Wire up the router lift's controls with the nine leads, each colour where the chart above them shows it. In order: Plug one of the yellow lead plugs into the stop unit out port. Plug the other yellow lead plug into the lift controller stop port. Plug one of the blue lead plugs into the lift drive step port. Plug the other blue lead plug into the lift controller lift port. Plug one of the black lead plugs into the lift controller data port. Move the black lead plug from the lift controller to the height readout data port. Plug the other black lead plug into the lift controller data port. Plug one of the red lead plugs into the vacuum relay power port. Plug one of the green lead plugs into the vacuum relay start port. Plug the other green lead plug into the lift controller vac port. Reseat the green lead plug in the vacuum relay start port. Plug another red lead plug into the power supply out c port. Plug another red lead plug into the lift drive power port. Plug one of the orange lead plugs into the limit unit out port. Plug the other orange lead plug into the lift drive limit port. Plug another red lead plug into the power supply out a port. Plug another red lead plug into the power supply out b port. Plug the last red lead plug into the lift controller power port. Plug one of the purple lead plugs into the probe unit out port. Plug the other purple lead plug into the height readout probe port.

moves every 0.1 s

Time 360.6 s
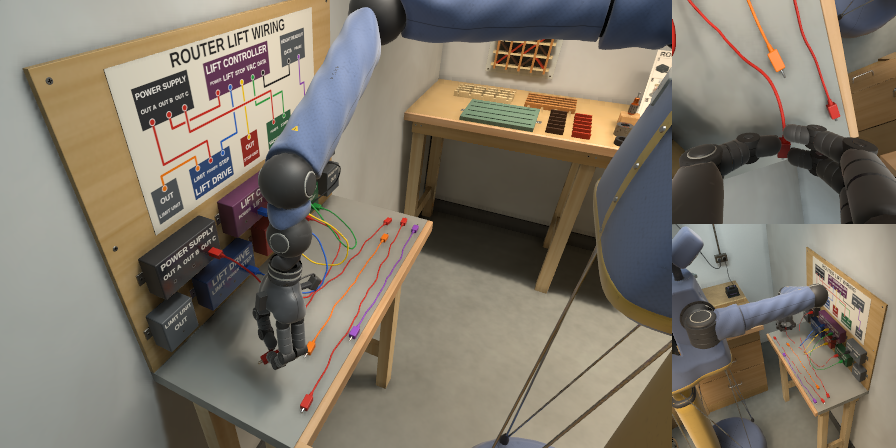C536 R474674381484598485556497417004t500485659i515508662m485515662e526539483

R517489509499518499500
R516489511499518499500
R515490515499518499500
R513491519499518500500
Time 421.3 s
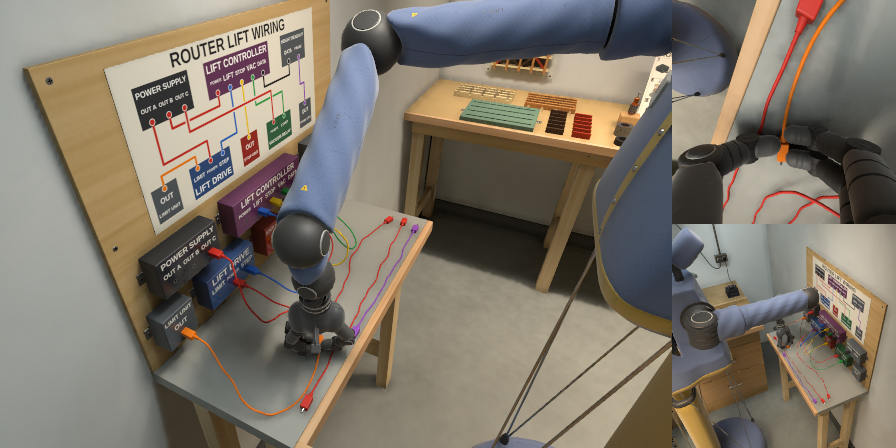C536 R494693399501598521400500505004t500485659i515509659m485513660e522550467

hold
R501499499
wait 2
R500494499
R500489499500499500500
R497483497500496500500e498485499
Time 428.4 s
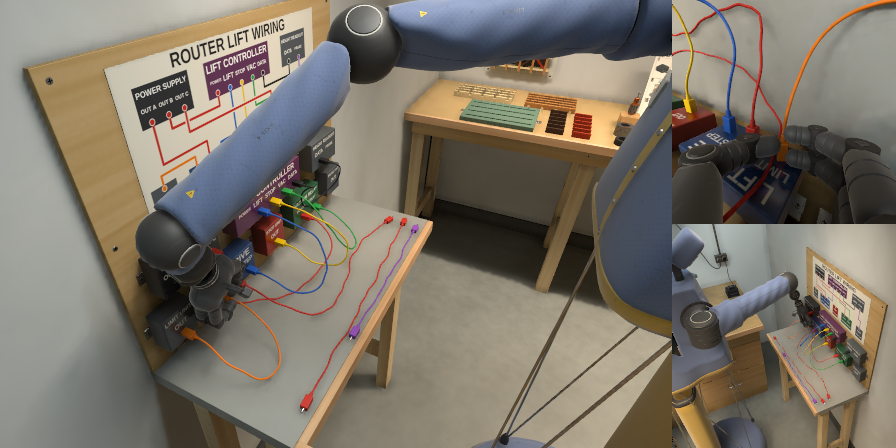C536 R444673414502587550462547420004t500485659i515509659m485513661e516542428

Rt500493499i500513500m500509499
R502498500t500491500i500514501m500510500
R501498500t500490501i500513502m500510500
Rt500492501i500505501m500505500
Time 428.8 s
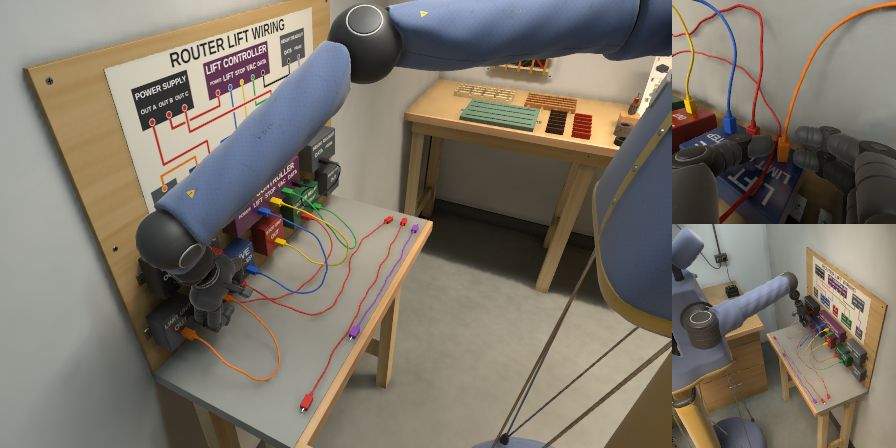C536 R444673415503587550462547420025t500476659i515523660m485523660e516542428

Rm500501500
Rm500499500
hold
Rt500501500
hold
Rt500502500
R503496498t500502500
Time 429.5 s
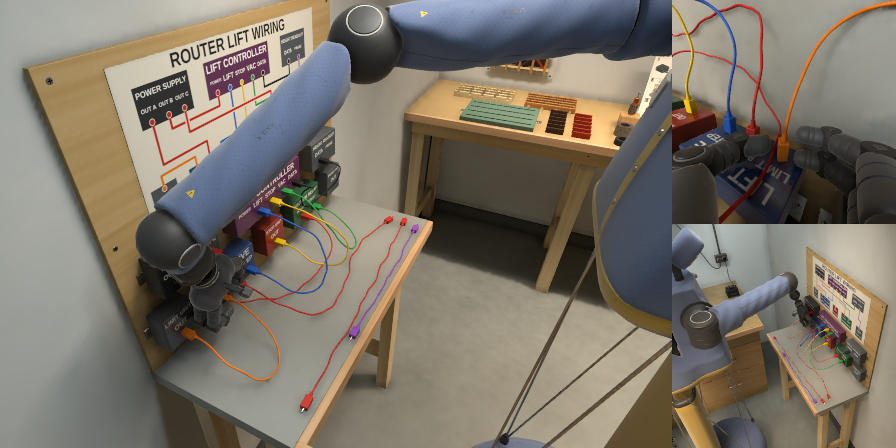C536 R444673414503587550462547420027t500474659i515523660m485523660e516542428

R506494495t500502500
R510491491t500502500
R514488486
R519485482498500501500t500501500
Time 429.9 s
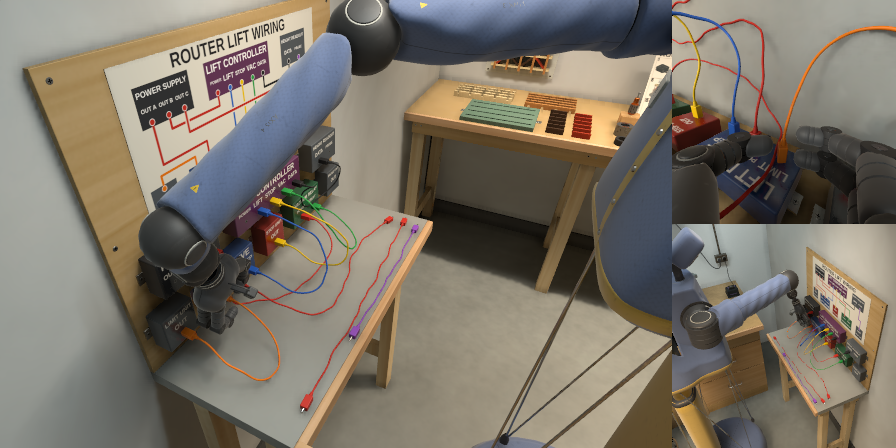C536 R448669410502587549462546420024t500476659i515523660m485523660e516539429

R523484481496501503500e499477514
R530483481493503505500e499465524
R537483480490504506500e502467538
R544483481487505507500e505466548
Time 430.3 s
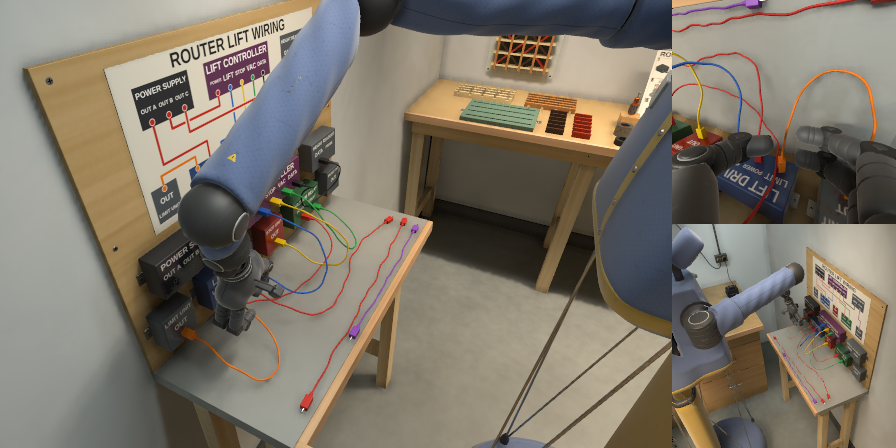C536 R461663401496592540456534417024t500476659i515523660m485523660e516526440

R548484483485506507500e507468549
R551484489486507507500e510475554
R551486497487508506500e511488555
R550491510490510505500e513496556
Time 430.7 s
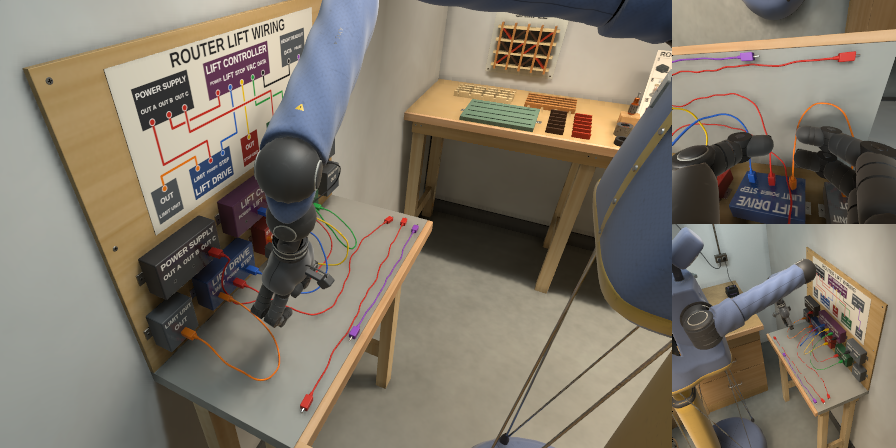C536 R482657398489597523445514418024t500476659i515523660m485523660e520515461

R548493522493512503500e515497555
R547495529495513503500e516499551
R546494531496514503500e518499551
R547495532496514502500e519500548
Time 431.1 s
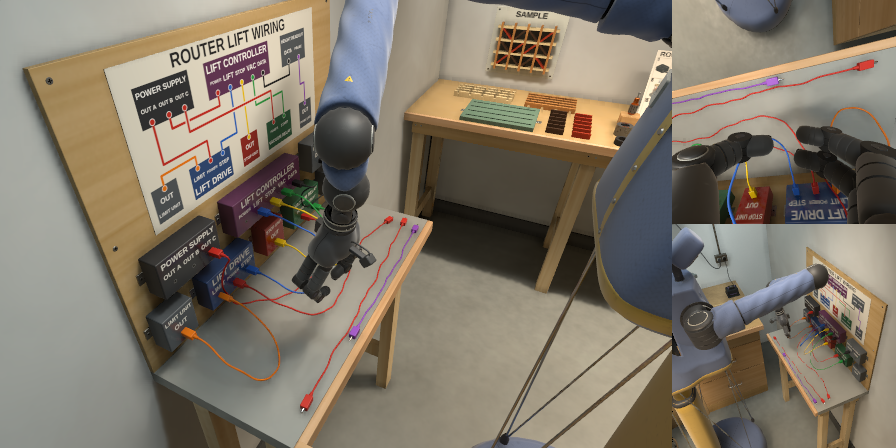C536 R501654410487597518430504429024t500476659i515523660m485523660e526513482

R545496532496513502500e521501548
R541498535497514502500e522502546
R536502539498515501500e523504544
R530505543500515500500e523505542
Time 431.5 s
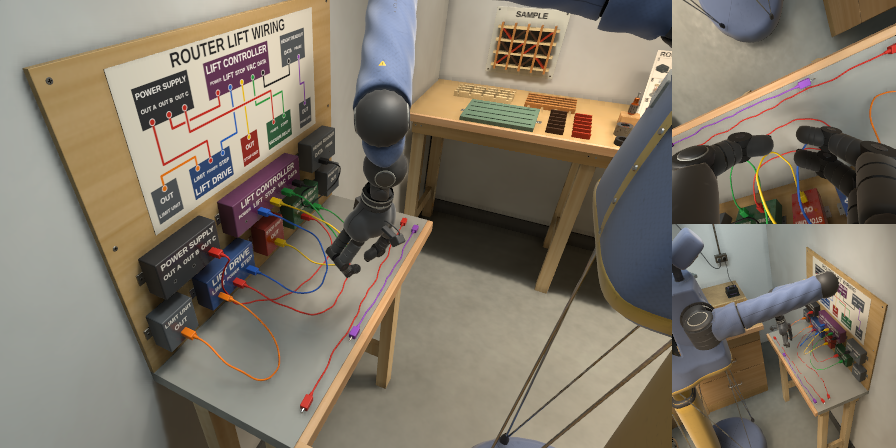C536 R518654427488598517416499445024t500476659i515523660m485523660e535513501

R527507546500515499500e525506540
R526508547500515499500e528506542
R526508547500515499500e531506543
R526507547501515499500e532506541
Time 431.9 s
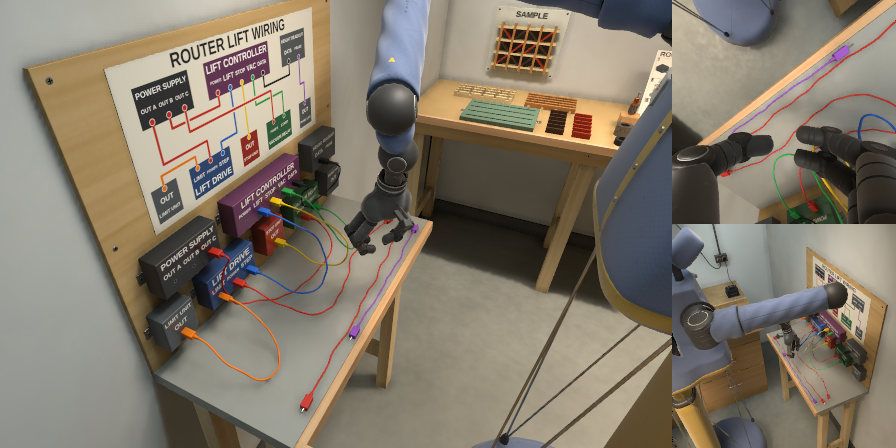C536 R528658447493598518406500465024t500476659i515523660m485523660e547515518

R526508547501515500500e535507541
R525507546501515500500e536506539
R523507544500515500500
R517509541500517500500e540515538
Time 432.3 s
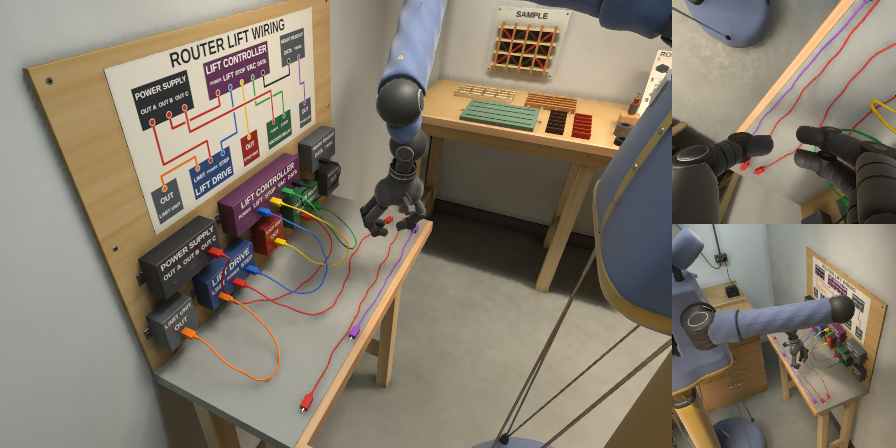C536 R539662467497598519401499486024t500476659i515523660m485523660e562518535

R511510537501518500500e534515531
R507510534501519499500
R505510532501519499500
R504510532501520500500
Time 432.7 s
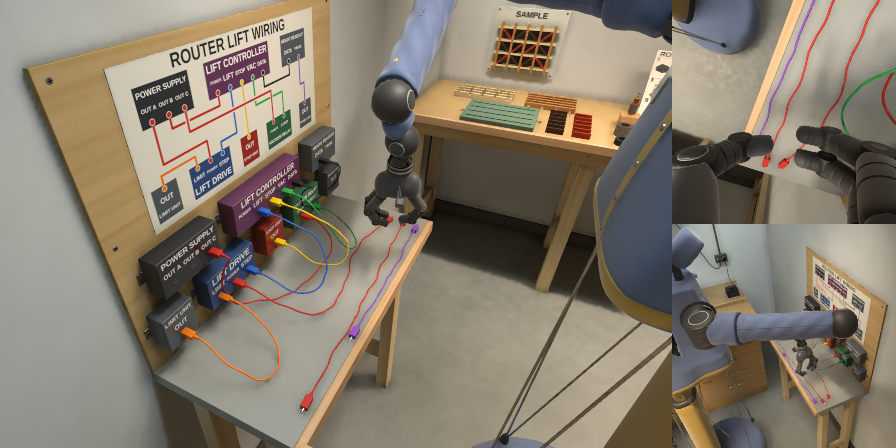C536 R541667482503598520401501514024t500476659i515523660m485523660e574523545

R505510531500519501500
R505510532500519500500e526506517
R505510532500519500500
R504509532501520500500
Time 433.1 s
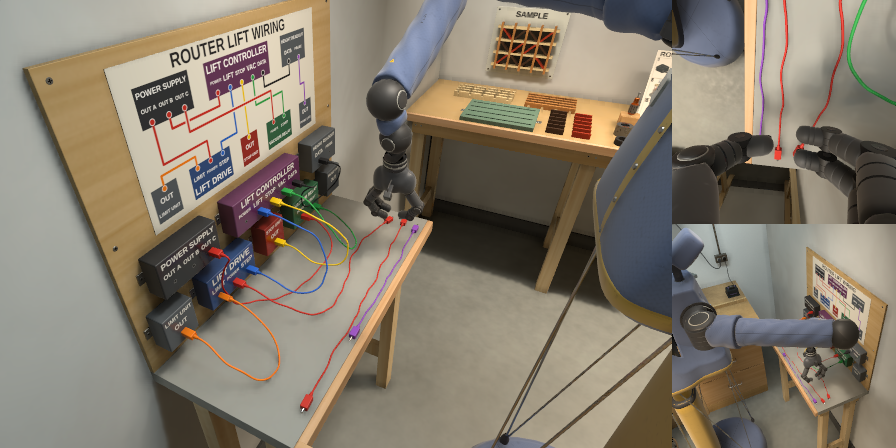C536 R543672496509598518409501542024t500476659i515523660m485523660e585526552

R504510532501519500500
R502513533500516500500
R499516534500513501500
R496522533501508501500
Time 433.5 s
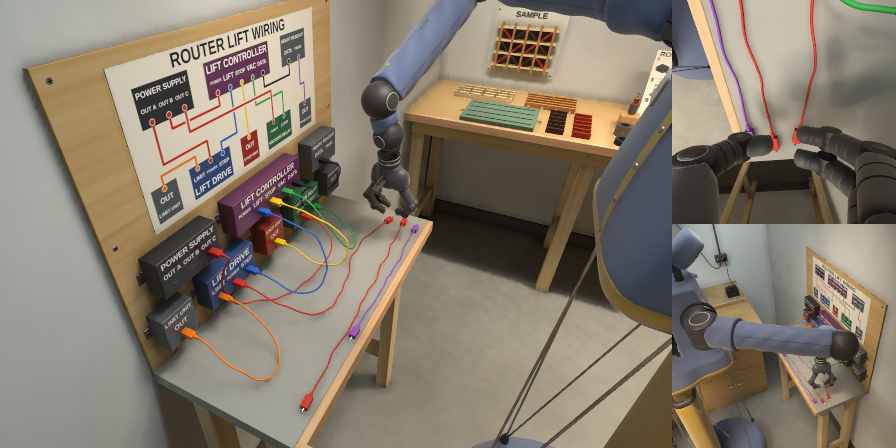C536 R544678510513598516421501561024t500476659i515523660m485523660e595530557

R495525529501504500500e515526507
R495521519e511523505
R498514509
R499505502
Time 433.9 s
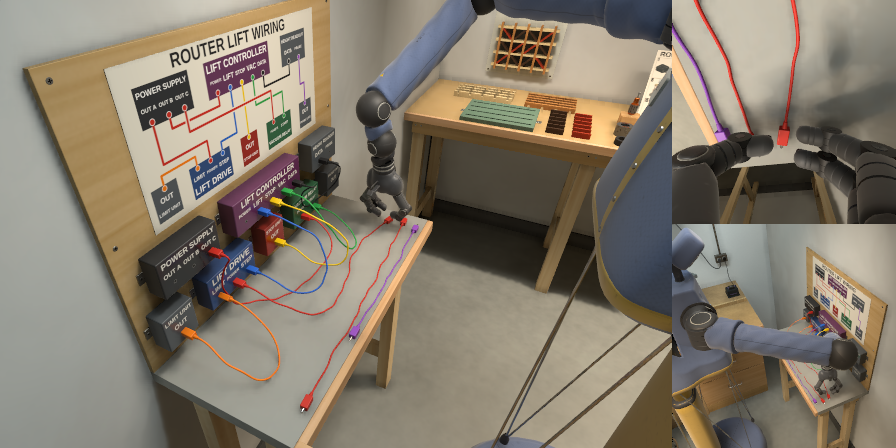C536 R542687518514598516422501563024t500476659i515523660m485523660e598538559

hold
hold
hold
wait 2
R500498498
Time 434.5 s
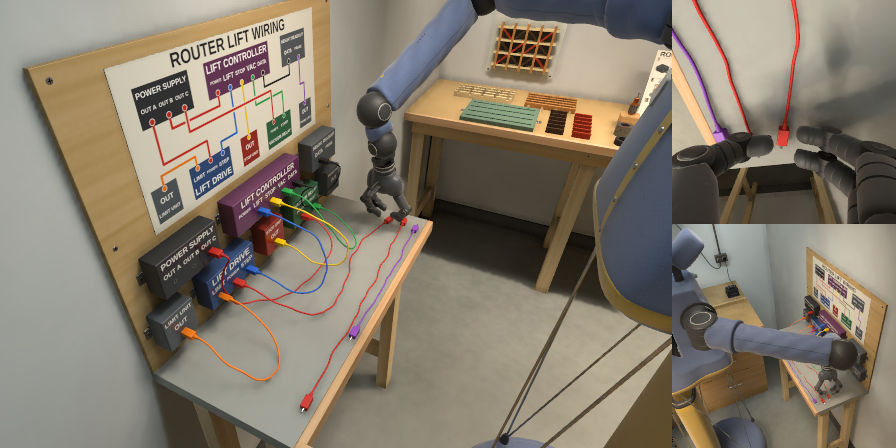C536 R542687518513598516422500562024t500476659i515523660m485523660e598538559

R499498497
hold
hold
hold
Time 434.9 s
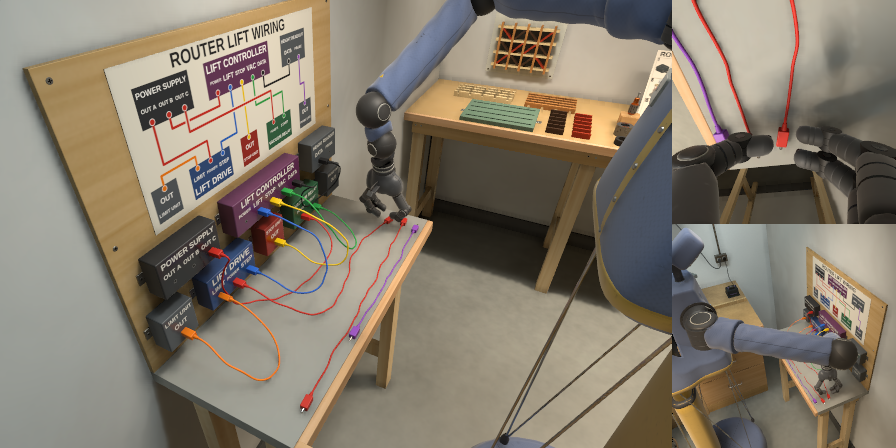C536 R541687518513598516422500562024t500476659i515523660m485523660e597538559

R500504499e503509501
R500510499e504515501
R501513499500499500500e505518501
R500511498e504518500
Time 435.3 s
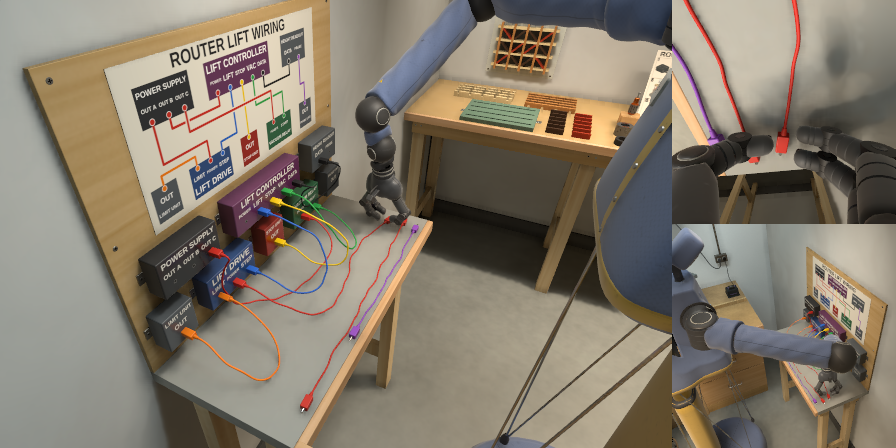C536 R541691518513598516422500562024t500476659i515523660m485523660e598543559

R501509498
R500506499
R500503499
hold
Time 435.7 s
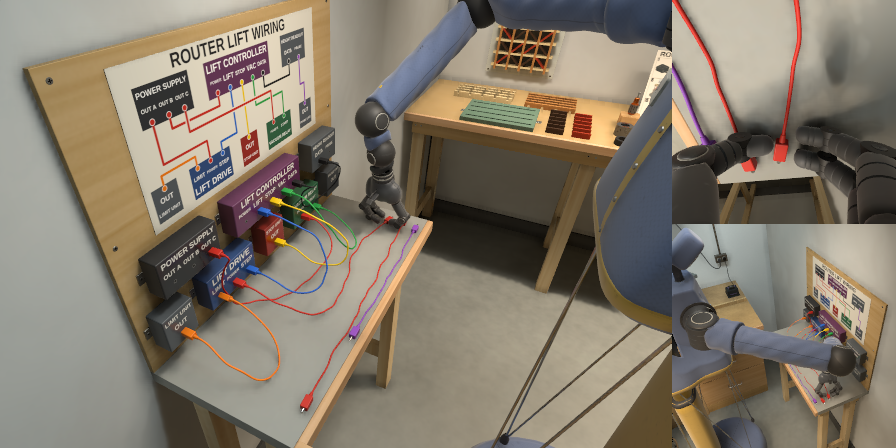C536 R541694518513598516421500562023t500476659i515522658m485523660e599546559

R501501498500500500500
Ri500501502
Ri500501503
hold
Rt500504500i500498503m500496500
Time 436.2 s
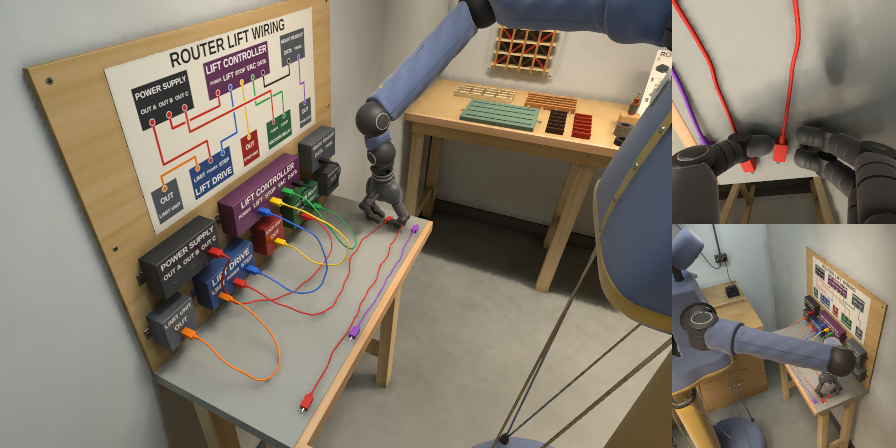C536 R541694518512598516422500562023t500476659i515521658m485523660e599546559

R502500497t500505500i500497502m500495500
Ri500496501m500495500
Rt500504500i500496501m500495500
Rt500503500i500496501m500495500
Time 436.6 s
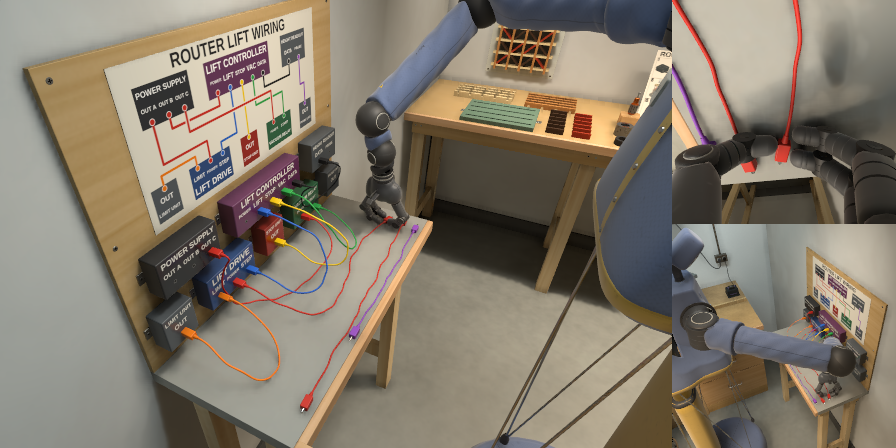C536 R541694518512598516422500562014t500481659i515518659m485517660e599546559

Rt500503500i500496501m500495500
Rt500498500i500497501m500501500
Ri500496502m500501500
Ri500496501
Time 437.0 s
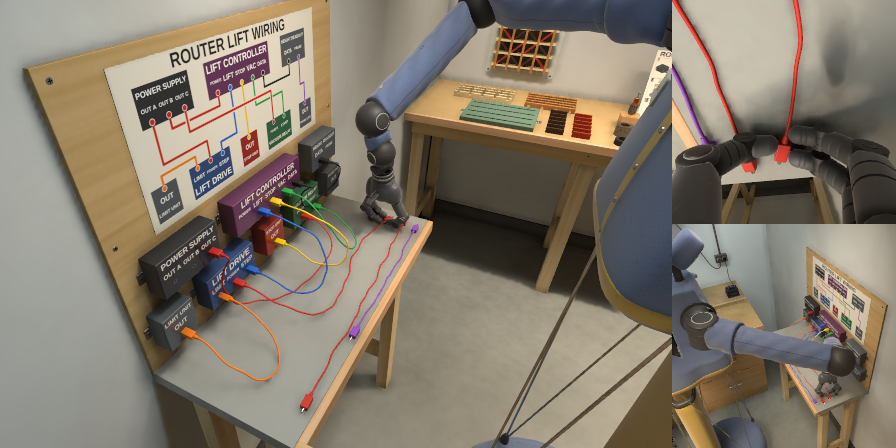C536 R541694518512598516422500562011t500481659i515514659m485516660e599546559

Ri500496501
Ri500496501
Ri500496501
hold
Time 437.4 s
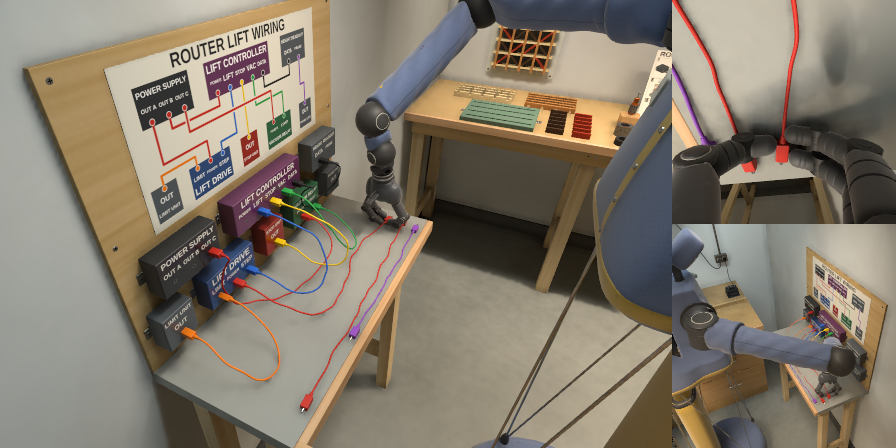C536 R541693518512598516422500562011t500480659i515509659m485517660e599546559

Ri500496501
Rt500506497i500498499m500496498
Rt500516491i500491495m500488494
Rt500525484i500484489m500480488
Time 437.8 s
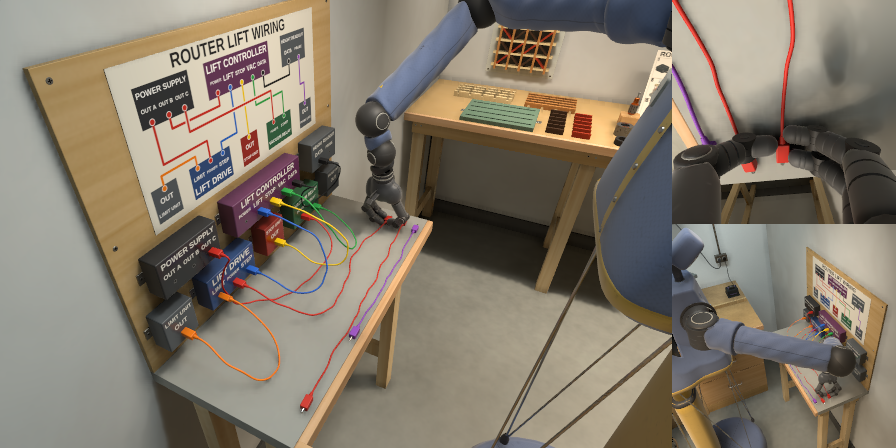C536 R541694518512598516422500562007t500482658i515508659m485516660e599546559

Rt500526483i500481488m500479487
Rm500479488
Ri500481489
R501499499t500525482i500480489m500478488
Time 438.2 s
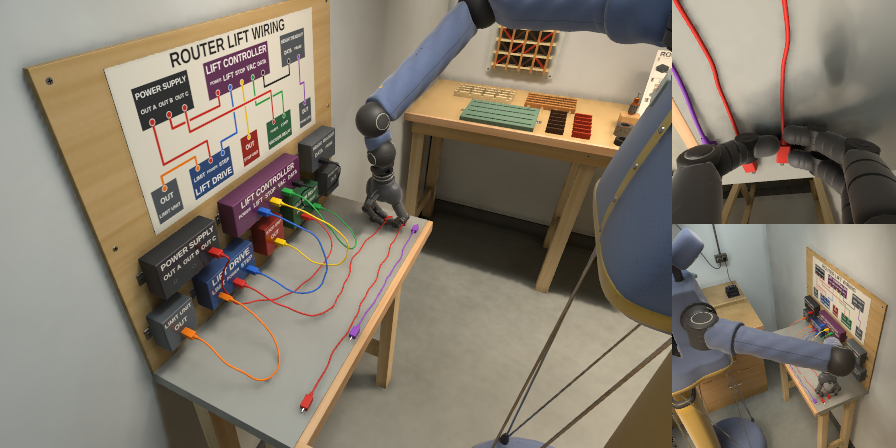C536 R541694518513598516421500562005t500484658i515508658m485515660e599546559

hold
R501498499
hold
Rt500525482
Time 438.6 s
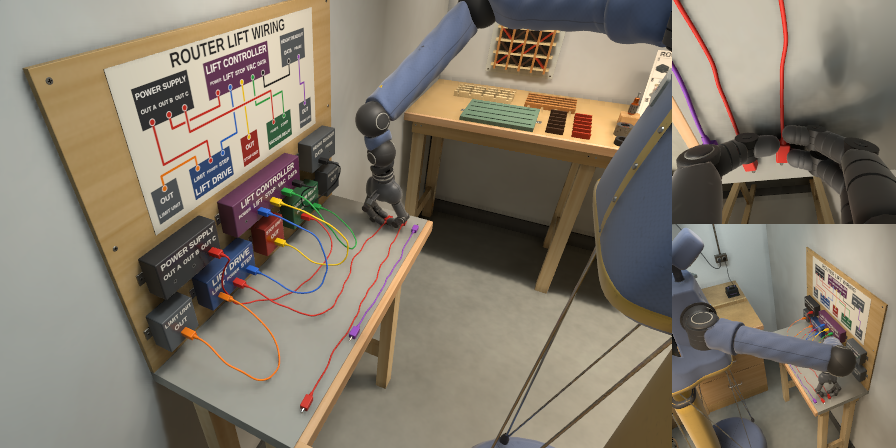C536 R541693518513598516421500562005t500483659i515507659m485515660e599546559

R501498498t500523484i500483490m500481489
Rt500521486i500484491m500482490
Rt500520487i500485492m500483491
Rt500523485i500483490m500481490
R500499499
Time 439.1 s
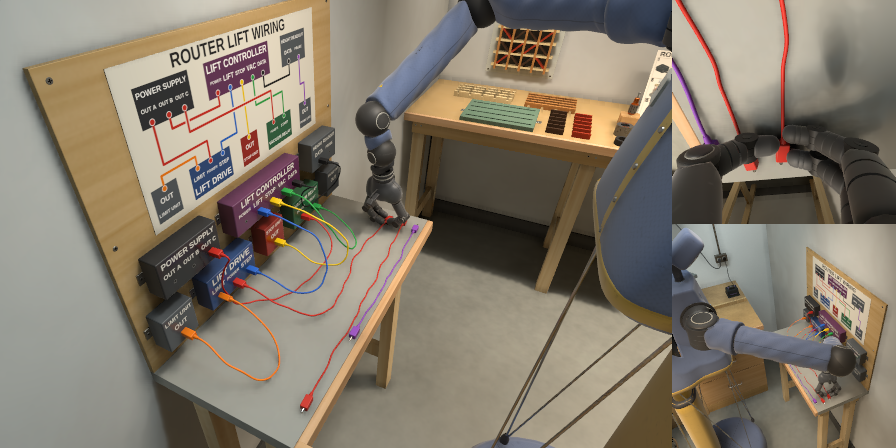C536 R541693518513598516421500562005t500483660i515508660m485514660e599546559

Ri500482489
R500498499t500526481i500479487m500478487
R501495499t500527480i500478486m500477486
R501489498500499500500i500479487m500478487
R503480494500496500500t500524483i500482488m500480488
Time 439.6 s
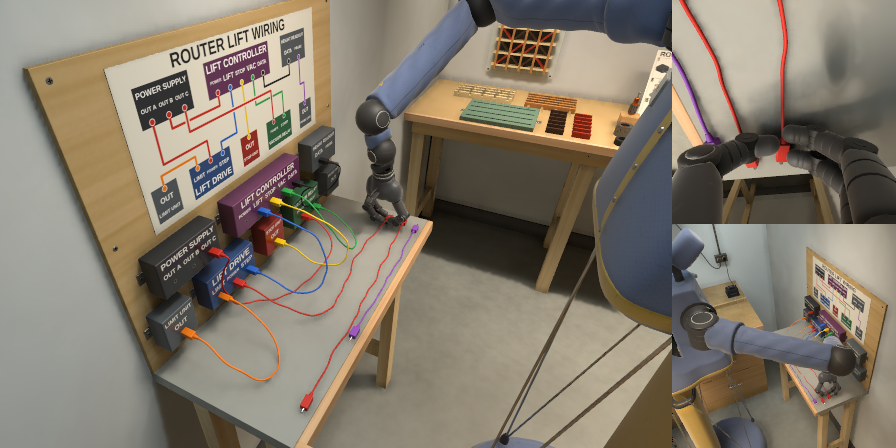C536 R541691518513598516421500561005t500483660i515507660m485514661e600545559

R505472489500492500500t500521486i500484490m500482490
R508468484500487500500e504482503
R510466480500483500500t500522484i500482489m500481489e504480503
R511466478501482500500t500525482i500481488m500479488e502480502
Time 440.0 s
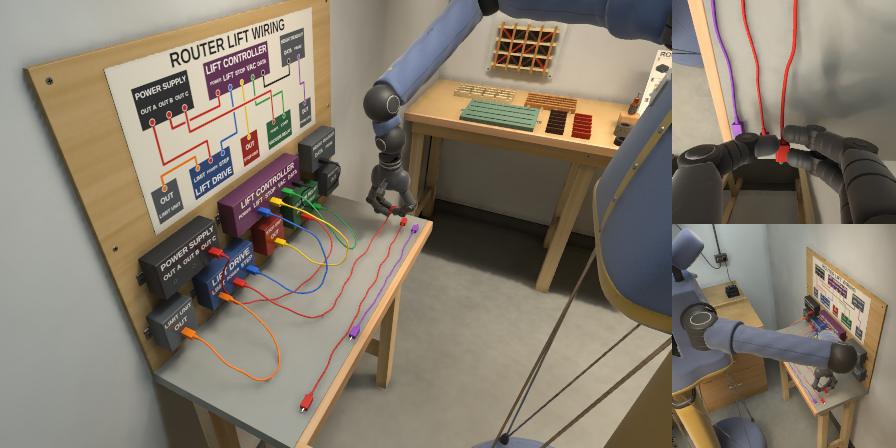C536 R544679512509598518412500547005t500483660i515507660m485514661e602537560

R511466476500481499500t500527480i500479486m500477486
R507468473500481499500t500528479i500478485m500476485
R503470470500481499500
R498472465500481499500e480484491
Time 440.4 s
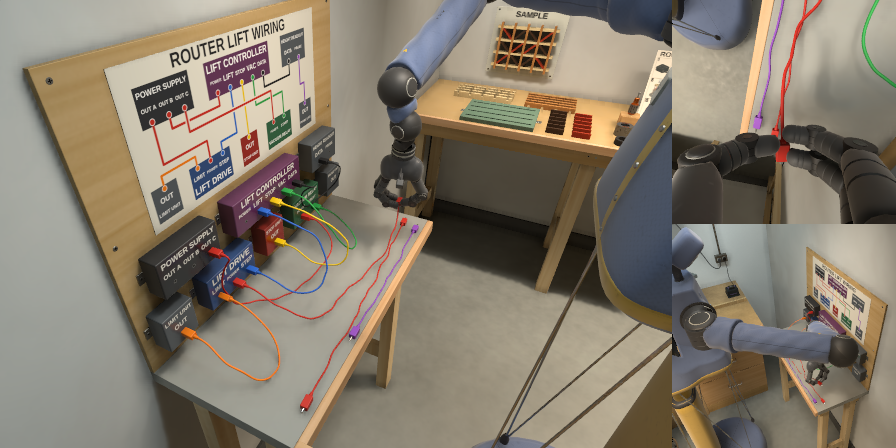C536 R547666501503598520402499520005t500484660i515507660m485514661e600530560

R495473462500482499500e469470484
R494474461500482500500e467469481
R494473460500481500500t500526481i500479487m500478487e473477483
R494474460500481499500e476483485
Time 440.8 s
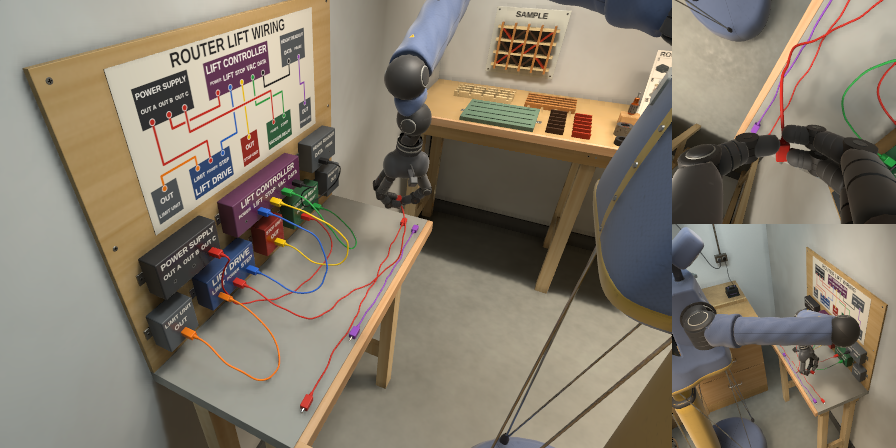C536 R545655485498598521400499493005t500484660i515507660m485514661e586518552

R493476461500482499500t500523484i500482489m500481489e474483482
R488479458500482500500e464471471
R483483455500482500500t500522485i500483489e461472467
R479486451500483499500t500523484i500482489e461483466
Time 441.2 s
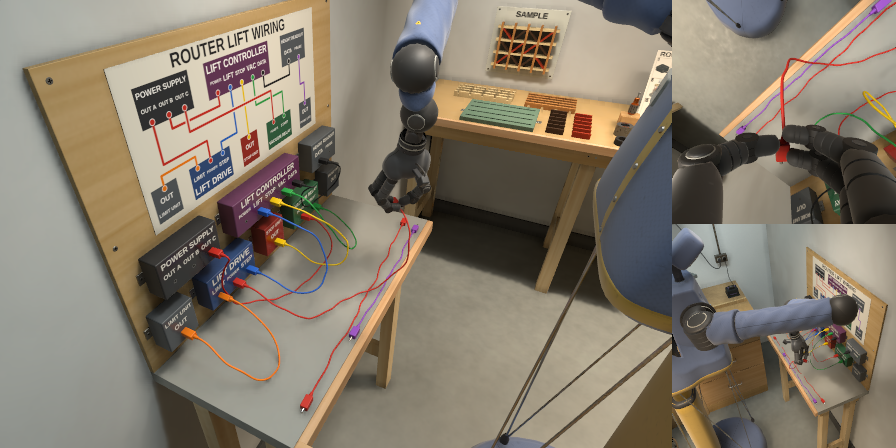C536 R539646468492598520406500466005t500484660i515507661m485514661e570508540

R478488451500484499500e466493470
R478489451500483500500t500522485i500483489m500482489e468495469
R478489452499483500500m500481489e471495468
R478488452499483500500e473495468
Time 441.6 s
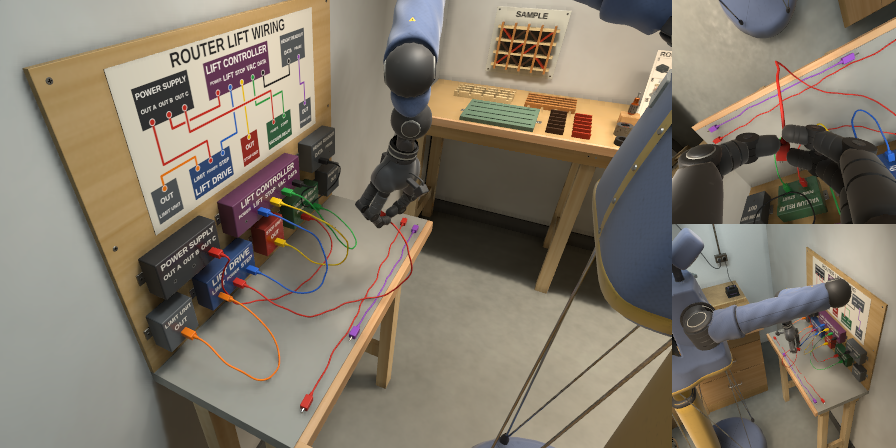C536 R530642448489598517417500444004t500484660i515507661m485514661e555504525

R477488452500484500500e474496469
R475490452500484501500e475496467
R474491452499485501500
R471491454499487500500t500522485i500483489m500479488
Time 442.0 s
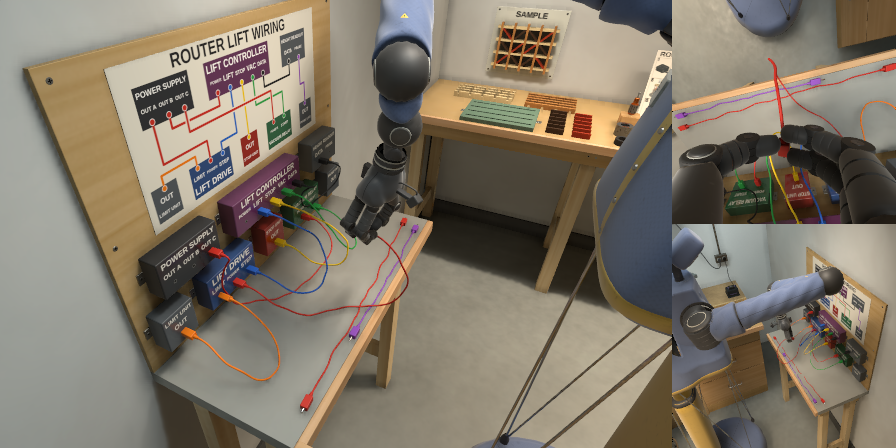C536 R519638428485598514432500427003t500484660i515505660m485515662e543501509

R469493457500488500500t500523484
R467493458500489500500t500526481i500482488m500477487e481500468
R466494457500490501500t500529477i500483488m500476486e482499467
R466495457500490501500t500531475i500483488m500475486e483501468
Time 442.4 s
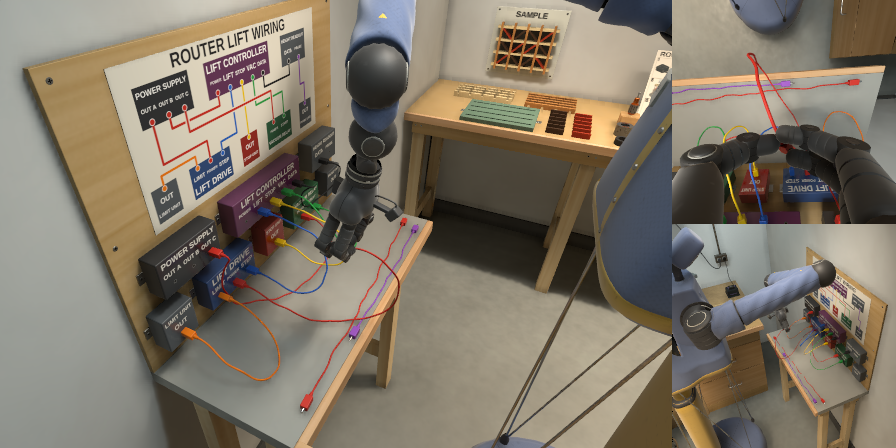C536 R505636410483598512445500417000t500484662i515500658m485513660e534501494

R466496457500489501500m500475485e484503468
R465495458499490501500i500483487e486502469
R464496461499491501500e487503468
R460498468500494501500
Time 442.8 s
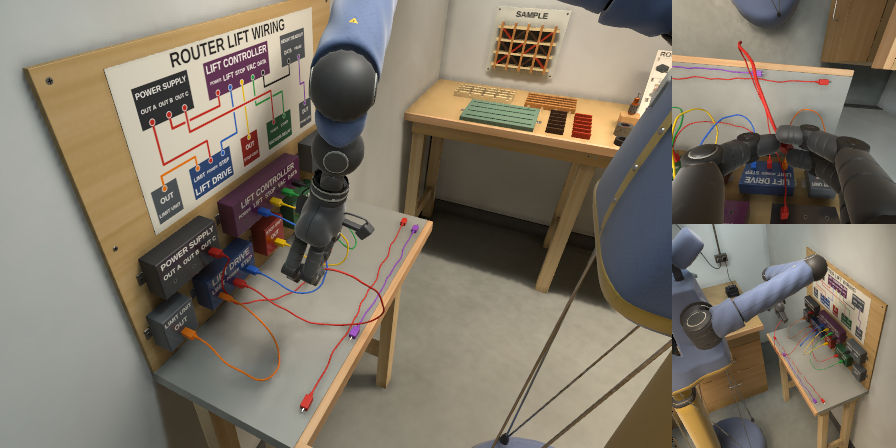C536 R490634393482598509457500410000t500484663i515500659m485513660e527501479

R455501475t500529476i500484488m500476487
R452503480500501501500t500531474i500482487m500474486
R450504484500502502500e490511473
R450505488500502502500e491510473
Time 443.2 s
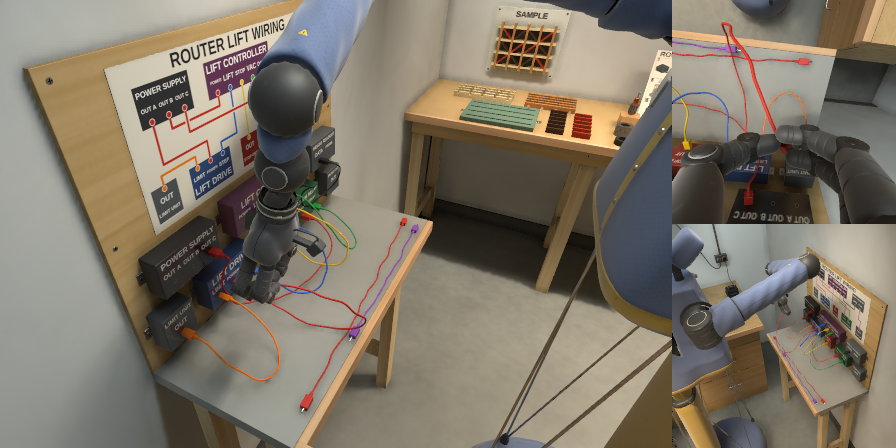C536 R470636384481598509458501409000t500484663i515500659m485513660e523505467

R451505493500502502500m500474485e492514478
R455506501e494521489
R458506509e495521493
R462507514e497516496
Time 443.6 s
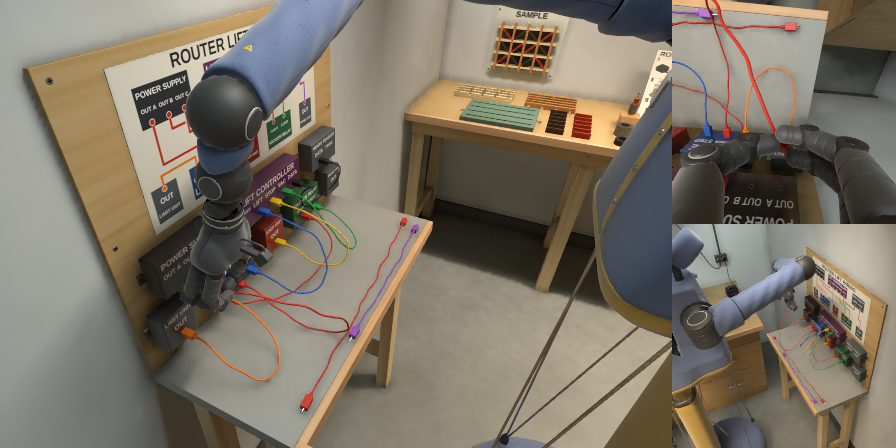C536 R450639384481598510457500410000t500484663i515500659m485513660e520511460

R467505514
R478503511
R488501507t500530475i500484487m500475486
R496499503t500528478i500485489m500477488
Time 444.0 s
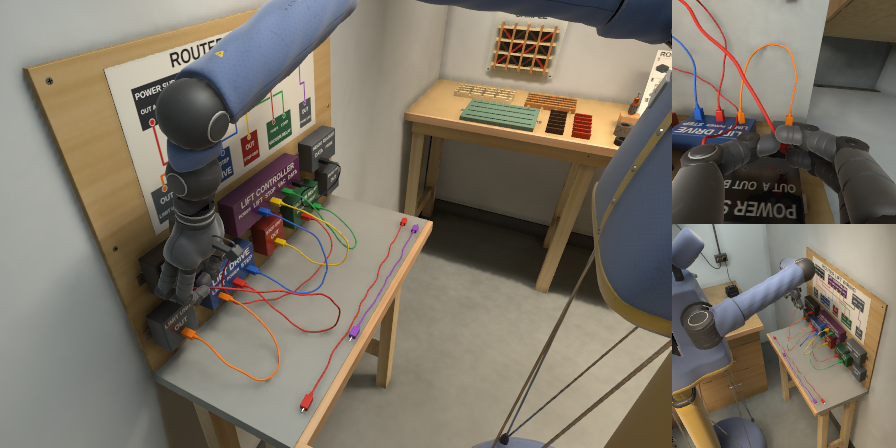C536 R439641389481598509457500410000t500484663i515500659m485513660e519514459

Rt500525481i500488491m500480490
Rt500522484i500490493m500482492
Rt500519487i500493495m500485494
hold
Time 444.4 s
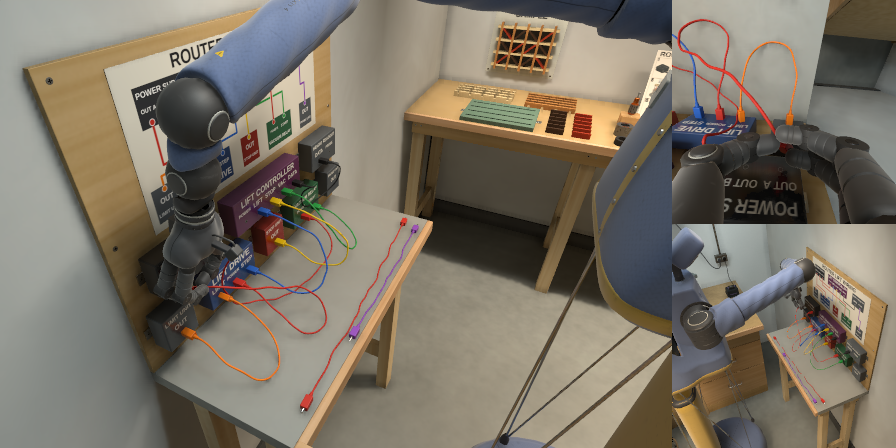C536 R439641389480598509457500410000t500484663i515500659m485513661e519514459

R500499499
hold
R501499499
hold
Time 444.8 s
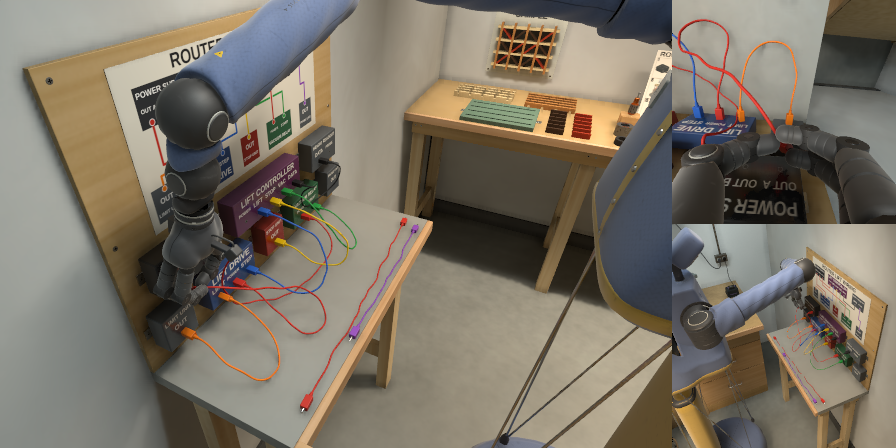C536 R438641389480598509457500410000t500484663i515500659m485513661e519514459

hold
hold
R502499500
hold
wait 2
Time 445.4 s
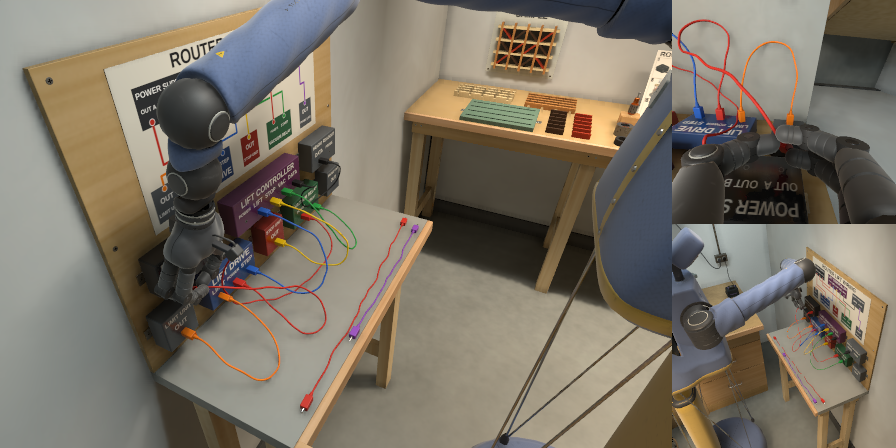C536 R439641389480598509457500410000t500484663i515500659m485513661e519514459

R507499498500498500500
R513499496500495500500
R522500494500491500500
R529500493500487499500e503494511
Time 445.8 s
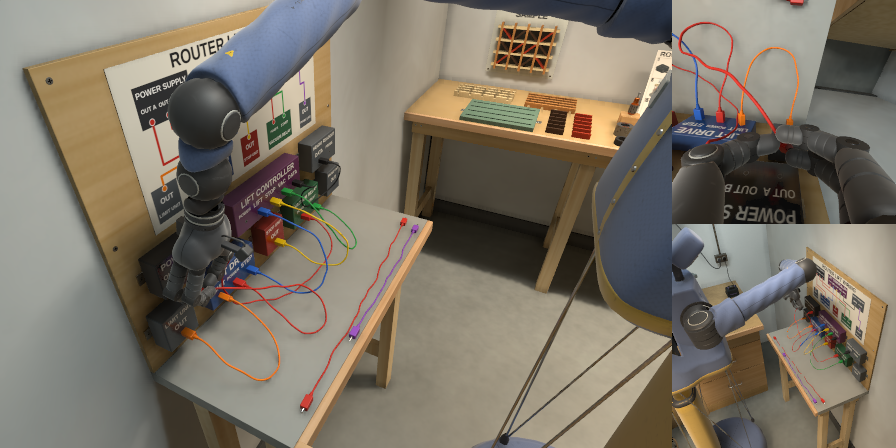C536 R444641388479597508463499407000t500484663i515500659m485513661e520513462

R533501493501485499500
R534502493500485499500t500520485i500492494m500484492
R532507494500485499500
R529512496500485499500t500522484i500491493m500483492
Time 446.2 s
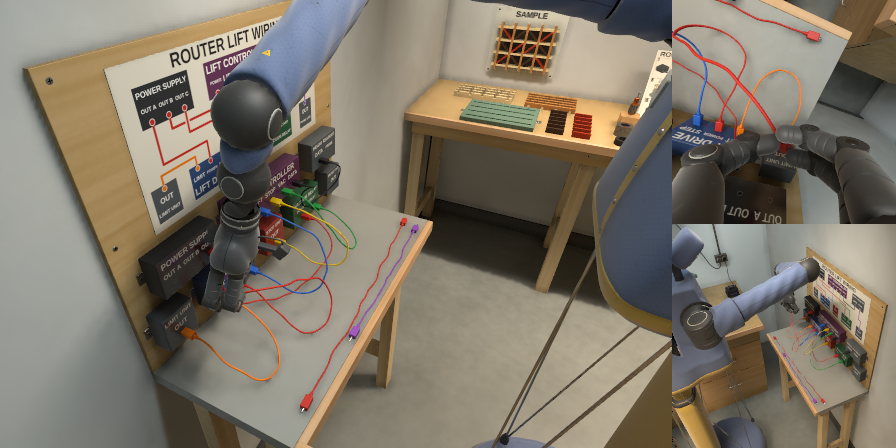C536 R457643386478598504484500401000t500484663i515500659m485513661e522510468

R528518496500485499500t500520485i500492494m500484492e502506510
R527521497500486499500e502508511
R526522497500485499500t500519486i500493494m500485493e502509511
R526522497500485500500
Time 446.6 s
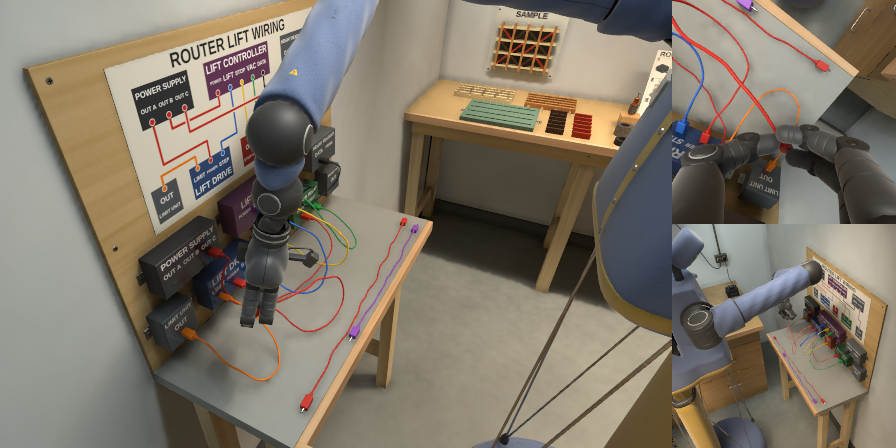C536 R468651384479598499506500400000t500484663i515500659m485513661e523513472

R527523498500485500500
R526523498500486499500
R522522498500488499500
R519523499500490500500e500514504
